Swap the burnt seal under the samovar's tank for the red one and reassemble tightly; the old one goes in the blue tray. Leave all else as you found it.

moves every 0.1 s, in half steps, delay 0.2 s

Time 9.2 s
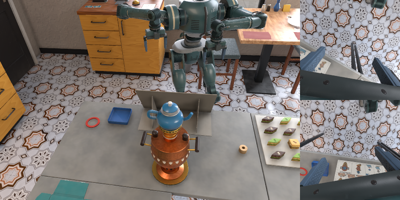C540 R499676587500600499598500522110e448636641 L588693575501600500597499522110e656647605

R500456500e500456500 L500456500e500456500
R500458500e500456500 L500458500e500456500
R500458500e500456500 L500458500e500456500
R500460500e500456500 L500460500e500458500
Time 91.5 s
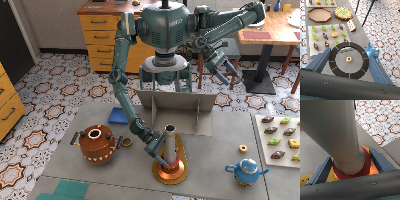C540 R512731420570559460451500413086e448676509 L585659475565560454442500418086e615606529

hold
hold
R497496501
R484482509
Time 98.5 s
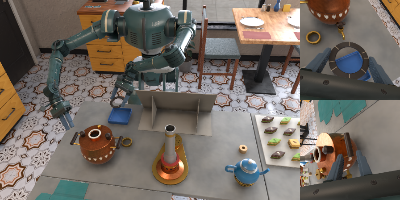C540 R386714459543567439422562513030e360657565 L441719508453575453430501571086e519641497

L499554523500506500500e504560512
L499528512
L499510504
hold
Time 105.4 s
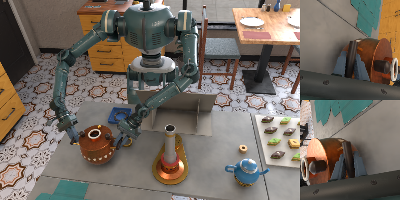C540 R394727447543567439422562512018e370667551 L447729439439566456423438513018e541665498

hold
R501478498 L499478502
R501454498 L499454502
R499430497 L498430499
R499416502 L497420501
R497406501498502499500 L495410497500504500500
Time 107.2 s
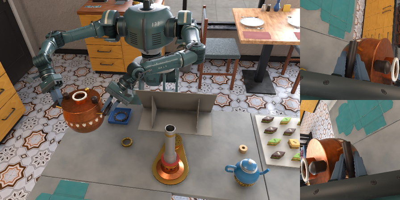C540 R392663447537567436424561520018e361638556 L443665434436567462424438520018e544632492

R489440505498516499500 L483440476499516502500
R487466505500520500500 L477466470499520502500
R487482505500520500500 L478482473499518502500
L487494484499510502500
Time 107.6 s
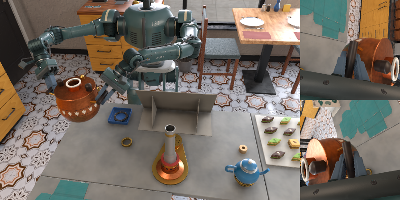C540 R391646448532567433425561526018e361632555 L441648431433567467426438526018e536626493

hold
R501496503499502497500
hold
hold
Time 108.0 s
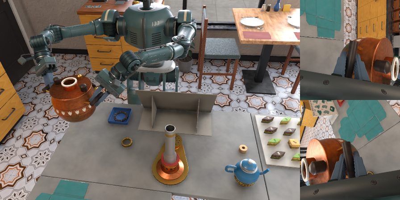C540 R389645448526567430428561532018e361631556 L437647427430566474429438533018e526627495

hold
B500503502
B500507504
B500513507
B501518511
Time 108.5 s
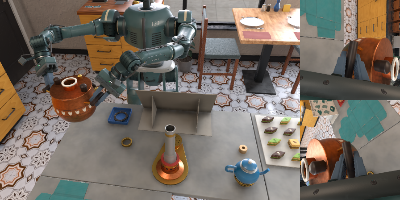C540 R389645448526567430428562532018e361631556 L438647427430566473429438533018e527627495

B501522514
B500526516
B500530518
B500534520
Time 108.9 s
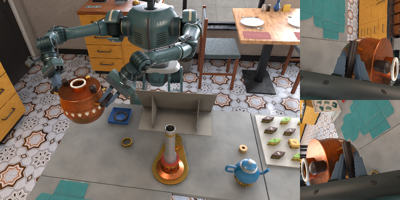C540 R400645444528567431427562530018e369631551 L449647424431566471428438531018e536627495

B501536521
B501537522
B501538523
B500539524
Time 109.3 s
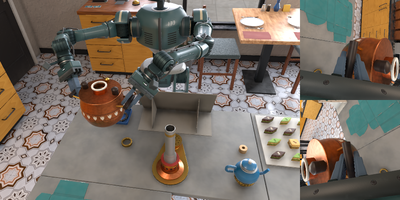C540 R422645437532567433426562526018e385631542 L472647420432566468426438527018e555627496

B500538523
B500537523
B500535521
B500533520
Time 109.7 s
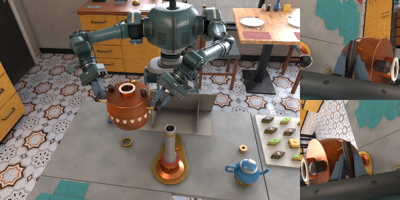C540 R449645430536567435424562521018e404631533 L500647417435566463425438522018e577627498

B501529517
B501525515
B500521513
L499496502 B500516510
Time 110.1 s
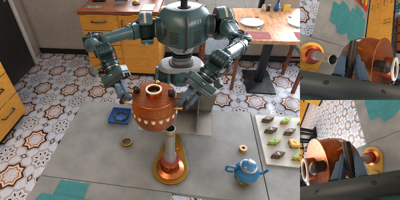C540 R472645426540567437423562516018e421631526 L524647415437566459424438517018e596627501

B500511507
B500506504
hold
hold
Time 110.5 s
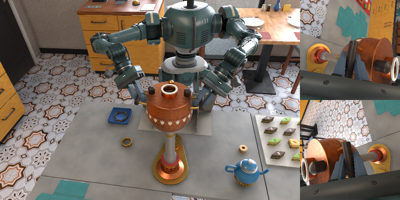C540 R484645424542567438422562514018e431631522 L537647415438566457423438515018e606627503

hold
hold
hold
R499506502500500500500 L499508502499500502500
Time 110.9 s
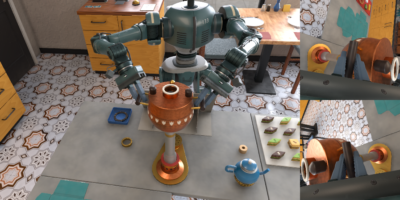C540 R485645424542567439422562514018e431631522 L537647415438566457423438515018e607627503

R497520501 L497520501
R497534501 L498534499
R499540504 L500538500
R499542504 L501542503
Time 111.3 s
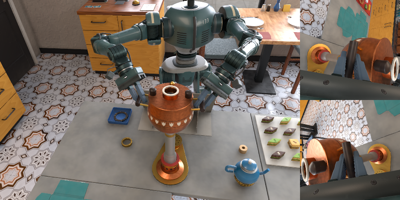C540 R484647424542567439422561513018e431632522 L537649415438566457423437515018e607628503

R501544506 L502544504
R499554504 L501552503
R501564503 L501562503
R499572504 L501570503
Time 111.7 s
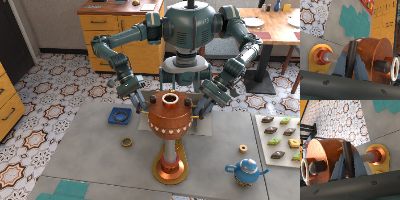C540 R484657423542567438422561513018e430636524 L537659415438566457423437515018e609634502

R499576504 L501576503e503538499
R499574504 L501574503e497536501
R501570503 L501570503e496536502
R501556503 L501556503e494530501
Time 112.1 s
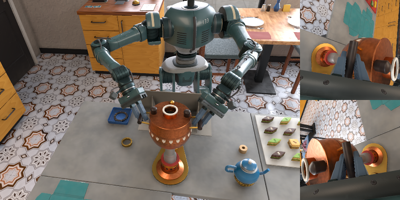C540 R484672423542567438422562514018e429640525 L537674415438566457423437515018e610642503

R501542506 L501542503e496522499
R501516503 L501516503
R501504506 L501502503500500500500
R501494503
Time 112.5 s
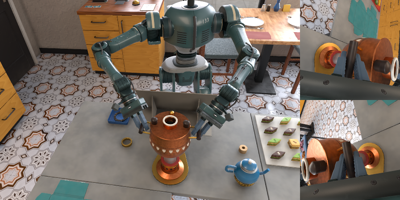C540 R484685423542567438422562514018e429644525 L536687415438566457424437515018e609649503

hold
hold
Re501484496
Re499476497
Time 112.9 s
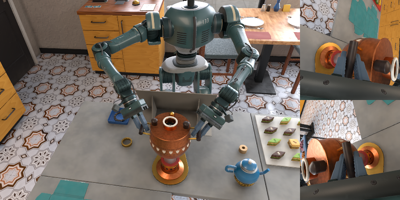C540 R484686424542567438423562514018e429645525 L536688415438566458424437515018e608649503

Re499472497
Re499466497 L501496503
Re501468496
Re503470495 Le501500498
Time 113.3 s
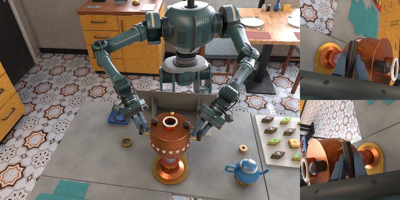C540 R484686424542566438423562514018e429641525 L537688415438566457423437515018e608649503

hold
Re503488495
hold
hold
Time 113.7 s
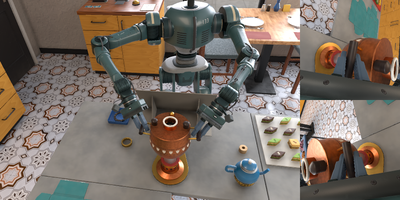C540 R484686424542567438423562514018e430636524 L537688415438566457424437515018e608649503

hold
hold
R499506504 L499506504
R500518507 L500518507
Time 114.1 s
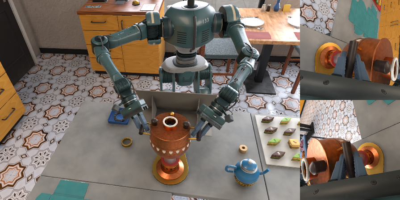C540 R484686424542567439423562514018e430635524 L537688415438566457424437515018e608649503

R500528507 L501528506
R501530506 L501530503
R501532503 L501532503
R501534503 L501532503
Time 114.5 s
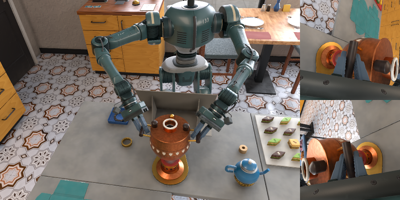C540 R484691424542567438423562514018e430636524 L536693416438566457424437515018e609651504

R501532503 L502530501
R501532503 L500530500
R499528502 L500528500
R499528502 L499528502
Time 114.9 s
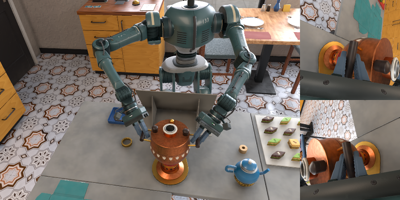C540 R484699424542567439423562514018e430639523 L537701416438566458424437515018e607655505

R499522502 L499524502
R499518502 L499518502
R499508502 L501510503
hold
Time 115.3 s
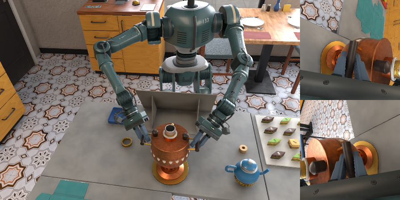C540 R484705424542567439423562514018e431642522 L536707416438566458424437515018e604658506

hold
hold
R499506502 L500508500
R499510502 L500510500
hold
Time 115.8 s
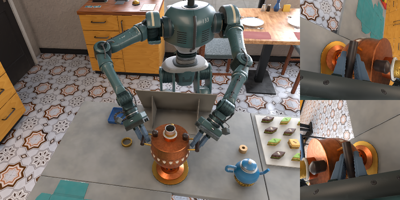C540 R484705424542566438423562514018e432642522 L537707416438565457424437515018e604659506

hold
R502512501500500500512 L501508503
R501510503
R490488515 L499506502
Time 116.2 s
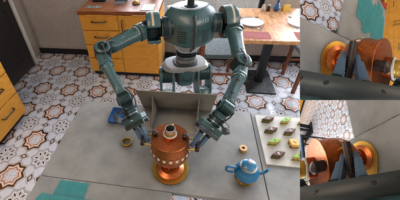C540 R484705424542566438423562514018e432642522 L536707416438565457424437515018e603659506

R480466532501498503540
R468452546498494506540
R463458550495486514537
R466486542490468532500
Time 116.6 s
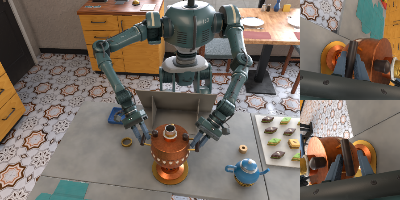C540 R482703428542567438422562514038e429641525 L537707416438565457424437515018e603659506

R472516534485448553500
R475536529483432564500e497494501
R478542529482424565500
R476542527483420564500
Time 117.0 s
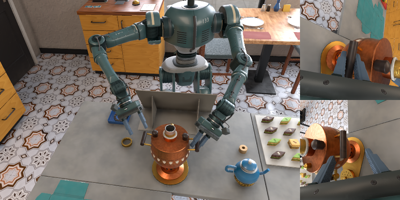C540 R475700437539572443410542492074e424639533 L536707416438565457424437514018e603659506

R475544529486418563500
R475544529488414560500
R476542527490412556500
R476542527493410553500
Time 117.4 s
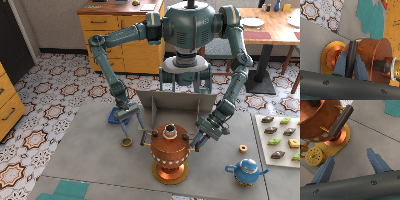C540 R471708443532583454420497440075e424639533 L536707416438566457424437515018e604659506

R476542527493408549500e507498486
R475542529496406545500
R475540529498404545500
R477542530502404540500
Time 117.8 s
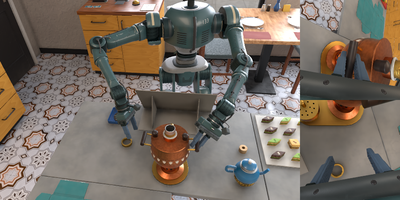C540 R466717449523591467479471407075e425639531 L536707416438565457424437515018e604659506

R475542529504402537500
R475542529506402533500
R475540529508400530500
R475540529512400525500e515508479
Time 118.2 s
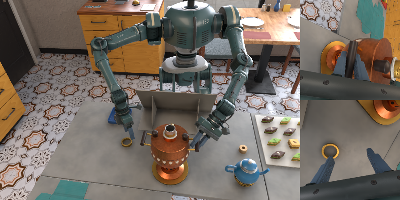C540 R461726455514597480551476418075e427641528 L536707416438566457424437515018e604659506

R476538527514402522500e516504480 Le498496499
R481532524513416516500e513508485
R485524519510436510500e510506490
R490514510507464505500
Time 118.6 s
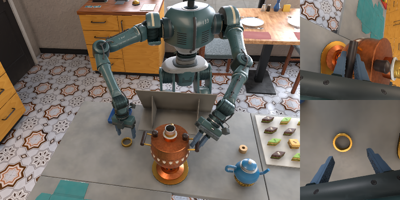C540 R456734461504600494596495472075e430642524 L536707416438565457424437515018e604659506

R496504502503486502500
hold
hold
R501522503
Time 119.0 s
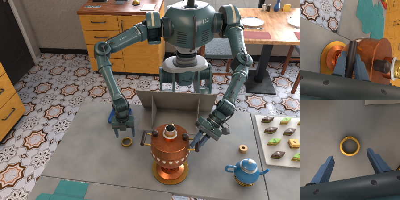C540 R454738464500600500600500502075e431643523 L536707416438565457424437515018e603658506

R499544504
R499556504
R499552502
R500546500
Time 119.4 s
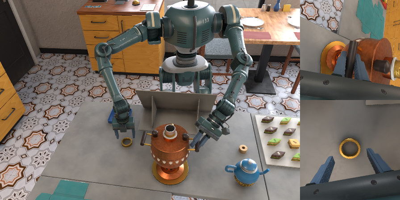C540 R454742464500600500600500502075e432645522 L536707416438565457424437514018e604658506

R500540500
R500524500
hold
hold
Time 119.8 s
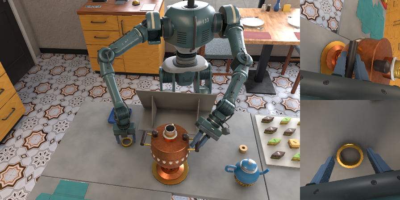C540 R454752464500600500600500502075e435650519 L536707416438565457424437514018e604658506

R500500500500500500460
R500500500500500500460
R500500500500500500460
R500500500500500500460
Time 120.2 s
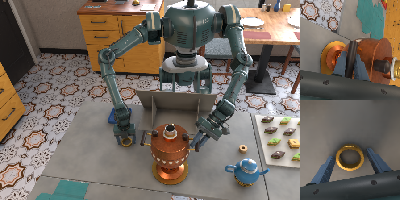C540 R454753464500600500600500502070e435651519 L536707416438565457424437514018e604658506

R500500500500500500490
R500500500500500500490
R500500500500500500490
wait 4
R498474499
R501448498
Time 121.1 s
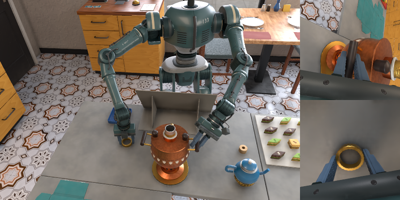C540 R454753464500600500600500502059e435651519 L536707416438565457424437514018e604658506

R516424494
R534416492500502500500
R555410487e498458496 L501506503
R570410483500502500500e510460482
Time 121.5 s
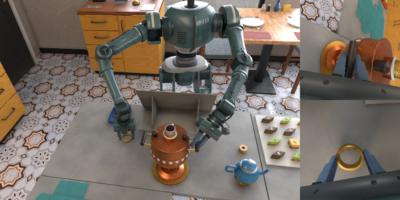C540 R456742464500600500600500502059e432647521 L536707416438566457424437514018e603658506

R578410481500502500500
R580410482500504500500
R580410482
R580410482500502500500
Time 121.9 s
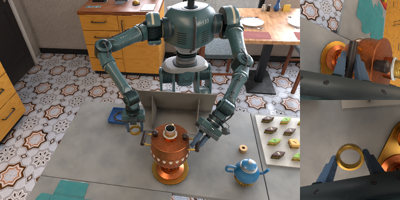C540 R470723461500600499600500500059e433639519 L536707416438565457424437514018e604659505

R581410481501504498500
R581410481
R578412481500502500500e549458463
R578410478500502500500
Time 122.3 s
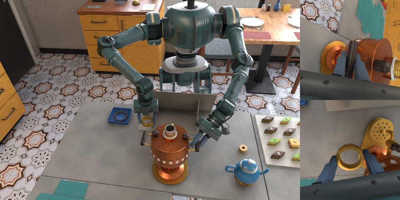C540 R487704457500600500600500497059e439632513 L536707416438565457424437514018e604659505

R576412467500504500500
R572416455500504500500
R560426434500504500500
R544438414
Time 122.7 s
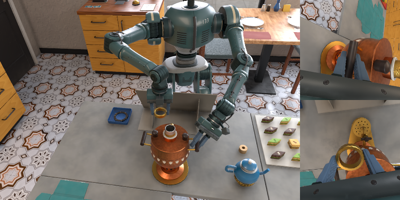C540 R503685451500600500600500496059e450624506 L536707416438565457424437514018e604659506

R525462408500502500500
R510478407
R501488418497502501500
R496496432
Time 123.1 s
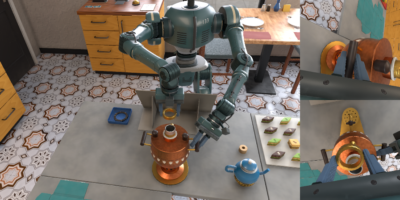C540 R511674434500600501600500494059e469621498 L536707416438565457424437514018e604659506

R493500457
hold
hold
hold
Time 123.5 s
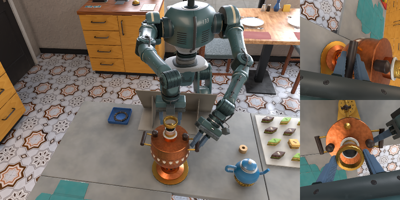C540 R511673422500600500600500493059e488624494 L536707416438565457424437514018e604659506

hold
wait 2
R498500499
hold
hold
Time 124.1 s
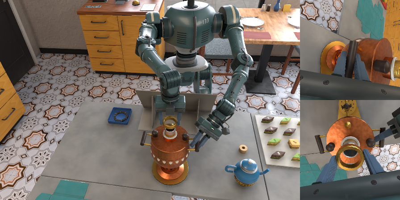C540 R511673422500600499600500493059e488624494 L536707416438565457424437514018e604659506

R502516501
R503532502
R502538501
R500534500
